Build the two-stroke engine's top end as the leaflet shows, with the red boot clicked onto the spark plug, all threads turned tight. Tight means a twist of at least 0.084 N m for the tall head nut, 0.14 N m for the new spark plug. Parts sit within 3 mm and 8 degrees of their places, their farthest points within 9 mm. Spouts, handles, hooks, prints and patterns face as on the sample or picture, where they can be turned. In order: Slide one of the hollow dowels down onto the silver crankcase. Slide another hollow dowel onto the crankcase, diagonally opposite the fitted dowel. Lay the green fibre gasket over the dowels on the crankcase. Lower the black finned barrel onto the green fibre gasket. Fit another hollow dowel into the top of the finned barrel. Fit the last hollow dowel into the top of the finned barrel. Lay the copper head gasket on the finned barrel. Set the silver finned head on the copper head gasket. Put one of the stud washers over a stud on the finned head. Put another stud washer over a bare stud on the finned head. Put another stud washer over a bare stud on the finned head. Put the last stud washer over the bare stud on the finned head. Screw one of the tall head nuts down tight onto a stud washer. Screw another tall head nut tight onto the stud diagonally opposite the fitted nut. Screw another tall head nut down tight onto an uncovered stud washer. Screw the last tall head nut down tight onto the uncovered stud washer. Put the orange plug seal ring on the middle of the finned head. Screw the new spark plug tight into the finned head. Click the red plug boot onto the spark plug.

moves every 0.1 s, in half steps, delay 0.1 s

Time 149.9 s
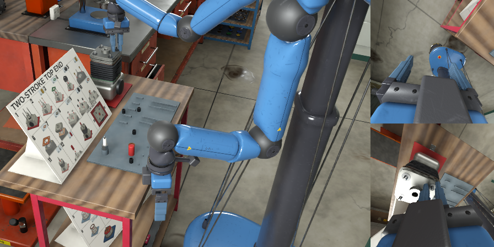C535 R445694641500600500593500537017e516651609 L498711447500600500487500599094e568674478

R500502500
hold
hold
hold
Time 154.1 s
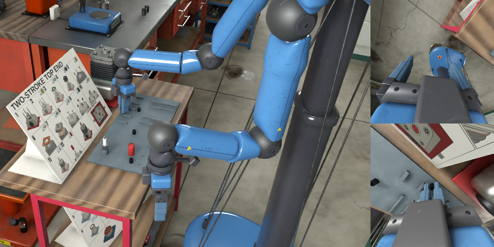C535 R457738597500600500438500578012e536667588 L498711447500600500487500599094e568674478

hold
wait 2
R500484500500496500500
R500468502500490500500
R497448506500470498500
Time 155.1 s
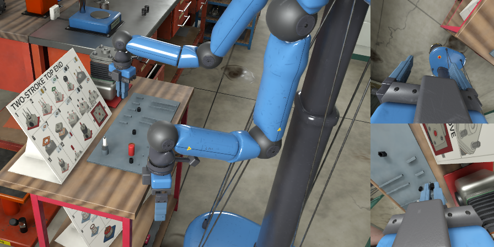C535 R455721600500600500409500542012e535667589 L498711447500600500487500599094e568674478

R476414541502414500500
R476414541502414500500
R476416541500414500500
R474422541502414504500
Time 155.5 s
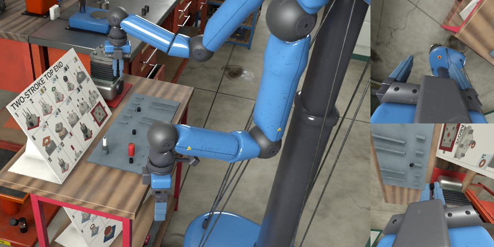C535 R450702610500600500402500478012e527663593 L498711447500600500487500599094e568674478

R474430543505414508500
R473448549504424504500
R469466552502436500500
R474484543500452496500
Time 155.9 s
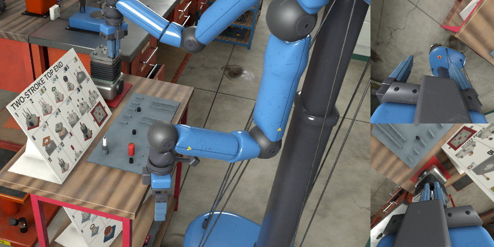C535 R444688620497600501432499427012e520657598 L498711447500600500487500599094e568674478

R483494530499468494500
R494498515500486496500
R498498504500496498500
hold
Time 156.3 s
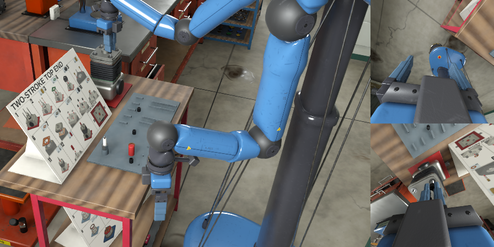C535 R441687625500600500448500415012e514652602 L498711447500600500487500599094e568674478

hold
R502504498
R502510500
R500512500
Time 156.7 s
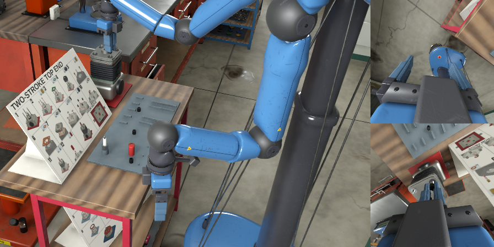C535 R441688625500600500448500415012e514652602 L498711447500600500487500599094e568674478

R500510500
R502510498
R502508500
R500504500
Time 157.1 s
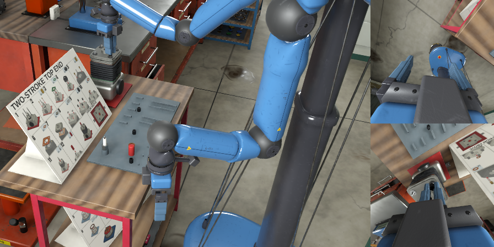C535 R441690625500600500448500415012e514652602 L498711447500600500487500599094e568674478

hold
hold
R500502500500550500500
R500502500500600500500
R500502500500616500500
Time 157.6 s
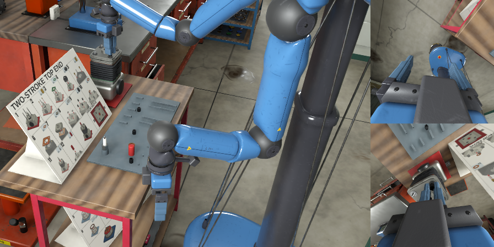C535 R441690625500600500436500423012e514652602 L498711447500600500487500599094e568674478

R502502500500618500500
R502502500500620500500
R502502500500620500500
R502502500500620500500
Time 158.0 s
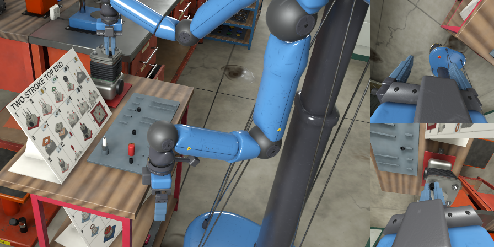C535 R441690625500600500400500501012e514652602 L498711447500600500487500599094e568674478

R502502500500618500500
R502502500500618500500
R502502500498618500500
R502502500498620500500
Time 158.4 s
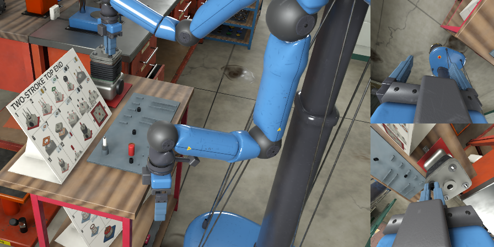C535 R441690625500600500438500579012e514652602 L498711447500600500487500599094e568674478

R502502500500620500500
R502502500500618498500
R502502500500618498500
R502502500500618500500
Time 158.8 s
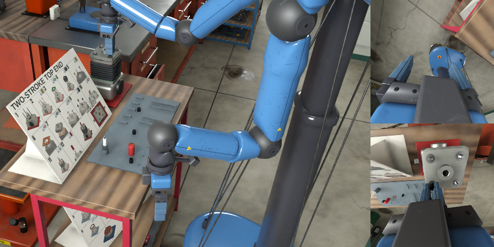C535 R441690625500600500523500597012e514652602 L498711447500600500487500599094e568674478

R502502500500618500500
R502502500498618500500
R502502500498618500500
R502502500500618500500
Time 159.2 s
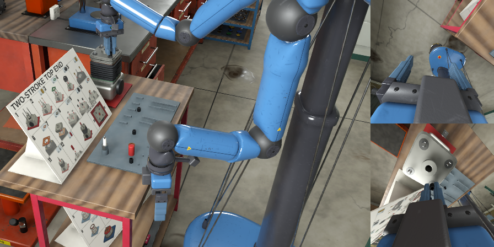C535 R441690625500600500591500542012e515652602 L498711447500600500487500599094e568674478

R502502500500618498500
R502502500500618500500
R502502500500618500500
R502502500500618500500
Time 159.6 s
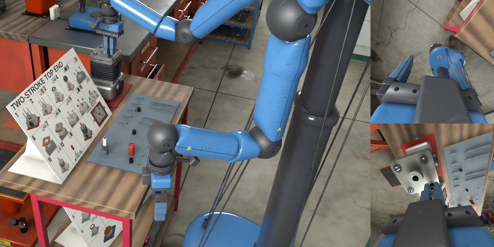C535 R441690625500600500590500456012e515652602 L498711447500600500487500599094e568674478

R502502500500618500500
R500502500498618500500
R500502500498610500510
R502502500500570500507
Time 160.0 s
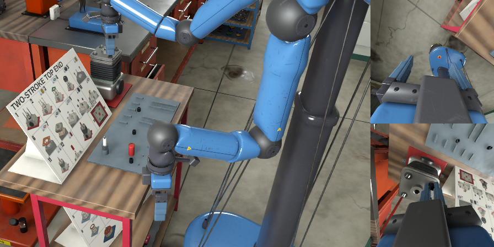C535 R441691625500600500521500402012e515652602 L498711447500600500487500599094e568674478

hold
hold
R500500500
hold
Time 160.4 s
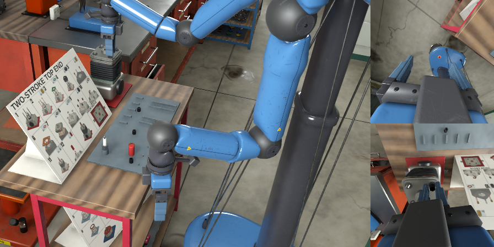C535 R441691625500600500490500400019e515653602 L498711447500600500487500599094e568674478

R500498500500492500500
R500500500500452500500
R500500500500408500500
R500500500500390500500
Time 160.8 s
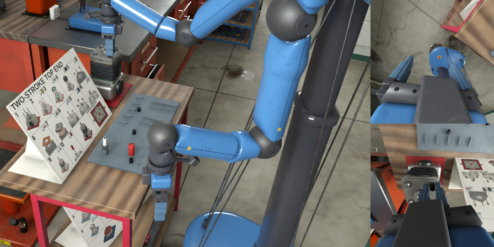C535 R441691625500600500506500400019e515653602 L498711447500600500487500599094e568674478

R500498500500386500500
R500498500500384500500
R500500500500386500500
R500500500500386500500
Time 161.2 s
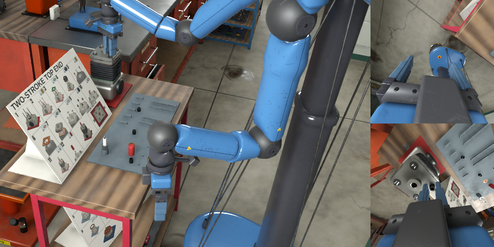C535 R441691625500600500579500439019e515652602 L498711447500600500487500599094e568674478

R500498500500384500500
R500498500500384500500
R500500500500386500500
R502500500500386500500
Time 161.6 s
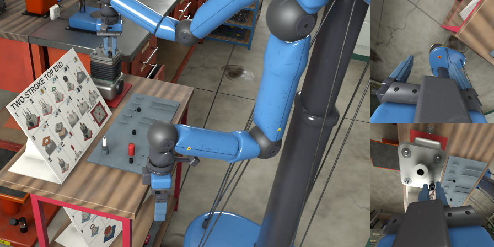C535 R441691625500600500598500522019e515652602 L498711447500600500487500599094e568674478

R502500500500386500500
R500500500500384500500
R500500500500384500500
R500498500500386500500
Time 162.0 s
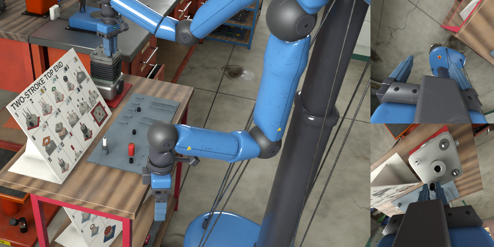C535 R441691625500600500546500589019e515652602 L498711447500600500487500599094e568674478

R500498500500386500500
R500500500500386500500
R500500500500386500500
R500498500500384500500
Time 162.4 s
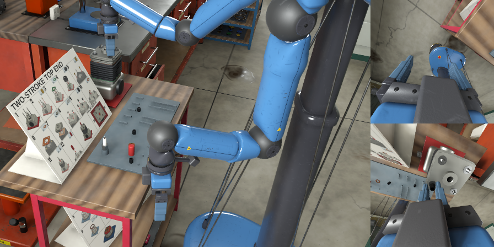C535 R441691625500600500462500592019e514652602 L498711447500600500487500599094e568674478

R500498500500384502500
R502500500500386502500
R502500500500386500500
R500500500500384500500
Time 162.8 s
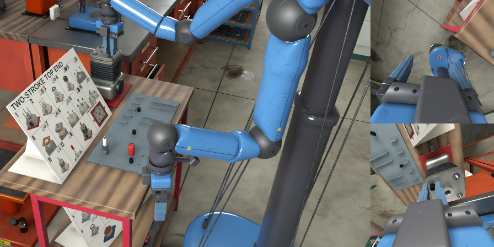C535 R441691625500600500405500530019e515653602 L498711447500600500487500599094e568674478

R500500500500392500481
R500500500500434500500
hold
hold
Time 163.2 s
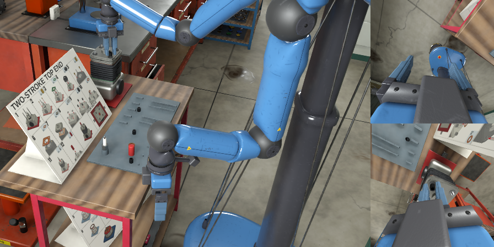C535 R441691625500600500409500460019e514652602 L498711447500600500487500599094e568674478

R500498500500500500500
hold
hold
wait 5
R500496500500548500500
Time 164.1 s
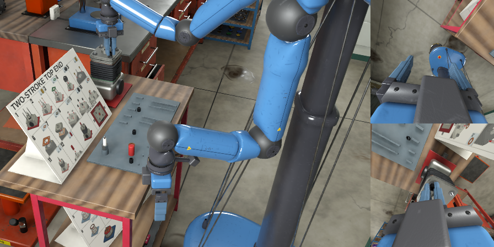C535 R441691625500600500409500458012e514652602 L498711447500600500487500599094e568674478

R500496500500596500500
R500498500500614500500
R500498500500616500500
R500498500500614500500
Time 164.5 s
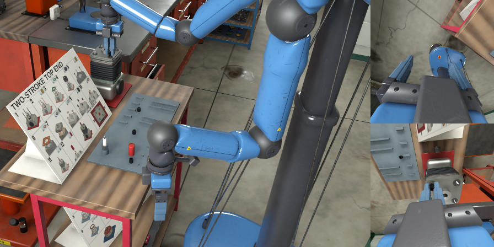C535 R441691625500600499403500526012e515652602 L498711447500600500487500599094e568674478

R500498500500614500500
R500496500500616500500
R500496500500614500500
R502496500500614500500
